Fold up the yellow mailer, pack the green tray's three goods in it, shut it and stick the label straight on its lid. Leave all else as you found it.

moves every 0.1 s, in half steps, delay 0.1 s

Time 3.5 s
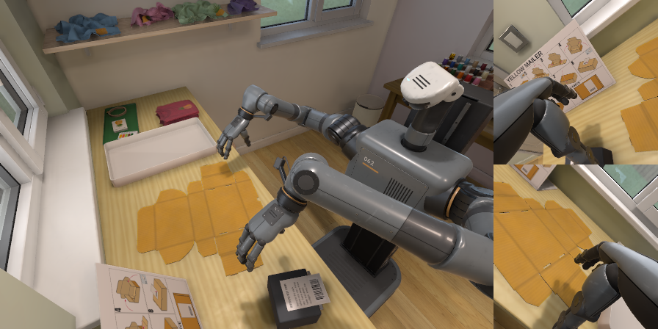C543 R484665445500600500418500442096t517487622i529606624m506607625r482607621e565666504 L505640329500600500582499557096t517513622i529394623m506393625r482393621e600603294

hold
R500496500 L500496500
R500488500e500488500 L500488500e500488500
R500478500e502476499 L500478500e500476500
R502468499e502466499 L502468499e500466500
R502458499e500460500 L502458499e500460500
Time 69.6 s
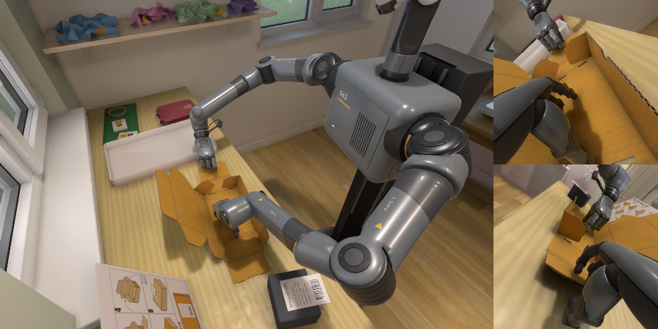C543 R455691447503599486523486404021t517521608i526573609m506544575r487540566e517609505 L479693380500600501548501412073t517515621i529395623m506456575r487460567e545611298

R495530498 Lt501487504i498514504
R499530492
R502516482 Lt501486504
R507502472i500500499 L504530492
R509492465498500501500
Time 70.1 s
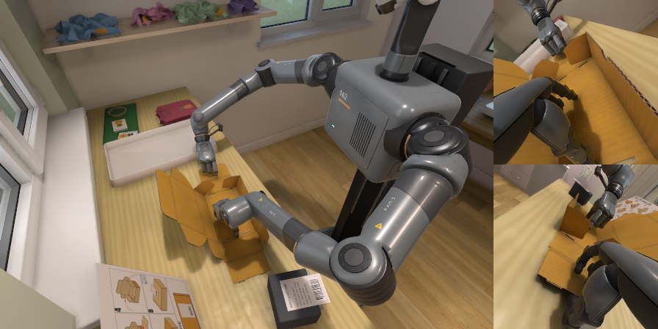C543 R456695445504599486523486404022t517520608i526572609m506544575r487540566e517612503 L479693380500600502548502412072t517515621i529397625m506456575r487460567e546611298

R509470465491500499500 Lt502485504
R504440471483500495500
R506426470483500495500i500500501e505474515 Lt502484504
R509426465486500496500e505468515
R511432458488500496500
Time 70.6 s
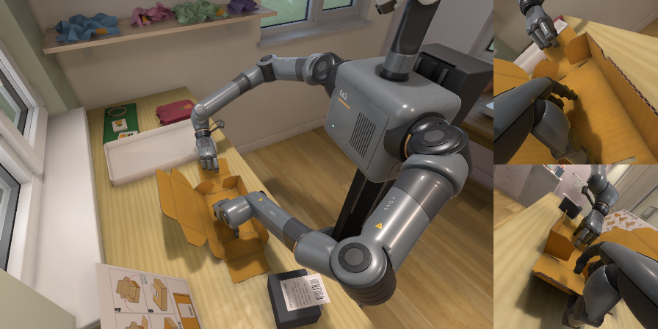C543 R459683437505597477522477405022t517520608i526573609m506544575r487540566e518608506 L479693380500600502548501412071t517515621i529397624m506456575r487460567e546611298

R514438448488500496500
R516448439488500496500 Lt502483504
R518460432490500495500
R519470428490500497500
R522480424489500498500t500501499e490504491
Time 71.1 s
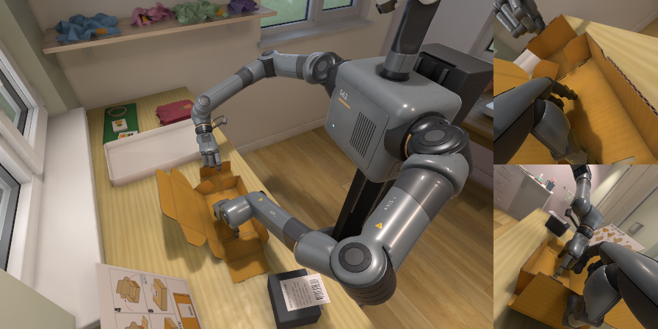C543 R465666420508594467521466409022t517520608i526572609m506544575r487540566e519604507 L479693380500600501548501412071t517514621i529397624m506456575r487460567e546611298

R524494424488500496500 Lt502482505
R522506424488500496500
R512510451490500497500
R498504494 Lt501482505
R483496536497500499500
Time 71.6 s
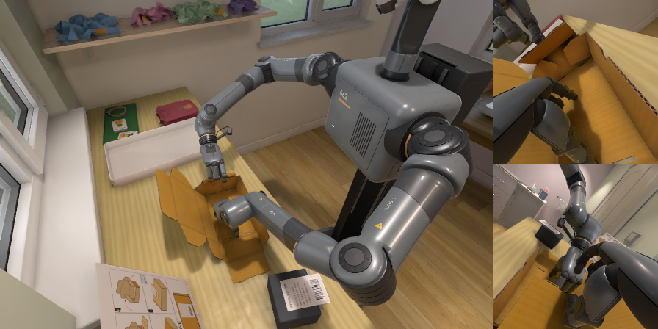C543 R471665403510590458521457412021t517521607i526573609m506544575r487540566e516608504 L479693380500600501548501412070t517513622i529397624m506456575r487460567e546611298

R474490564t500500501
R471484568504500501500e511470519
R475476554516500503500
R480468535527502505500
R487466517534502507500
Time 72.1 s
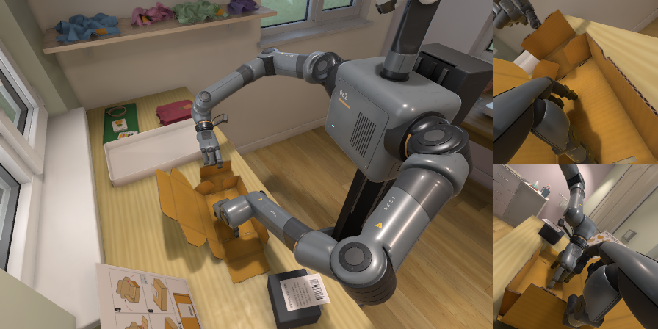C543 R466660417509592462521461410021t517520608i526572609m506544575r487540566e519602508 L479693380500600501548501412070t517513622i529397624m506456575r487460567e546611298

R492470503536502506500 Lt502482504
R495476493534504507500
R497484491525504506500
hold
hold
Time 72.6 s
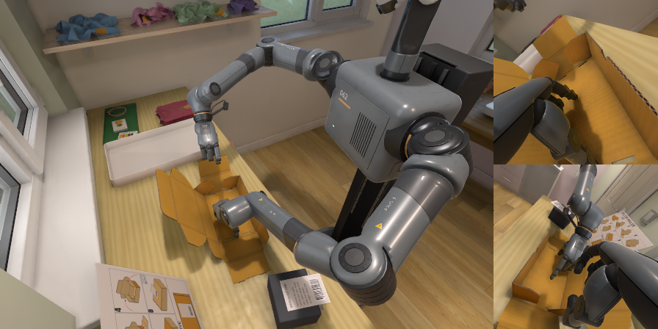C543 R465653419503599490520490403021t517521608i526572609m506544575r487540566e517592508 L479693380500600501548501412071t517513622i529397624m506456575r487460567e545611298

R494504502500500500500
R494502500
hold
Lt502481504
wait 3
Lt502481505
hold
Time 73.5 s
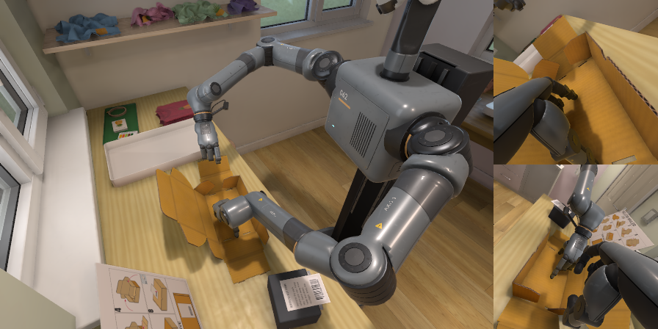C543 R465653419502600491520491402021t517521608i526572609m506544575r487540566e516592508 L479693380500600501548501412070t517513622i529397624m506456575r487460567e545611298

Li499512503
Rt500499500i500500501
Rt500496506i500506508
Rt499486513i501517514
Rt500475514i502527513 Lt501482504
Rt500473508i502522506 Li499512502
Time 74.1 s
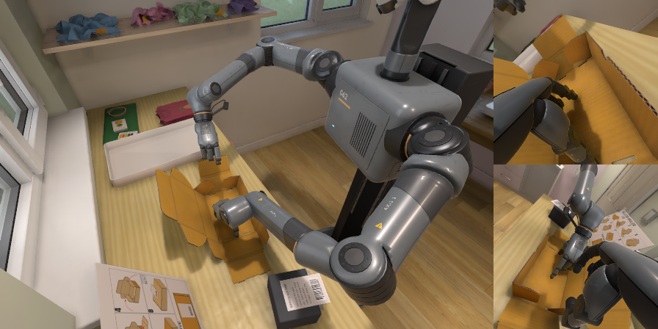C543 R465653419502600491520491402030t517516614i527580618m506544575r487540566e516592508 L479693380500600501548501412070t517513622i529396624m506456575r487460567e545611298

Lt501483504
Ri501505499
Rt500496499 Li499513503
Li498514503
hold
L502526495
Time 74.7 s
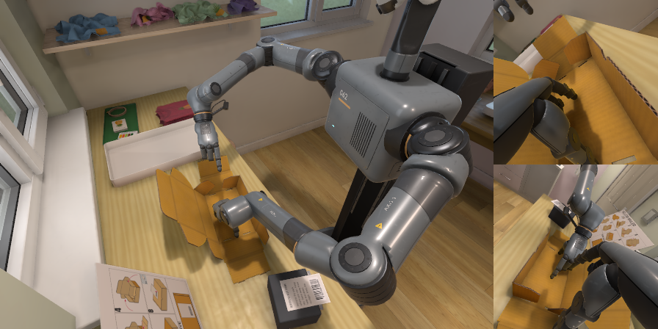C543 R465653419502600491520491402071t517487622i529605624m506544575r487540566e516592508 L479693380500600501548501412071t517513622i529396624m506456575r487460567e545611298

L501514497
L499498498
L499478498e499482492
R504502488502500499500 L507466485498498501500t501491502i499508502e508472480
R520508455504498501500 L523464445497490499500t500506499i501494499
R531516427510496503500 L537474408494484496500t499514497i501487498
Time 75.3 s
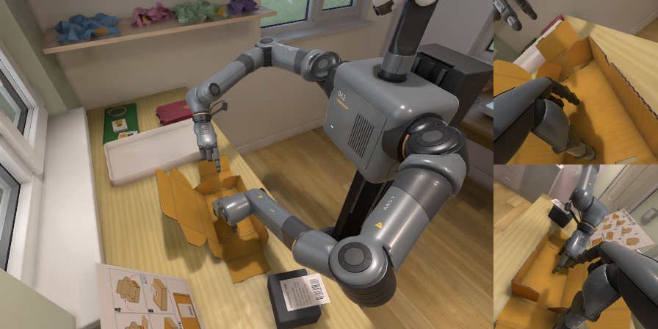C543 R465653419503600492520491402071t517487622i529605624m506544575r487540566e516592507 L479689379501600500549500413048t518497626i528409627m506456575r487460567e546608296

R536524415511496502500 L544482391494482494500t499514496i501487497
R530532423510496503500e464520458 L543484389494482494500
R522548443505498502500 L536484394492482494500
R515562465503500501500 L526486401491482493500
R508578480 L508488408490480491500t500501500i500499500
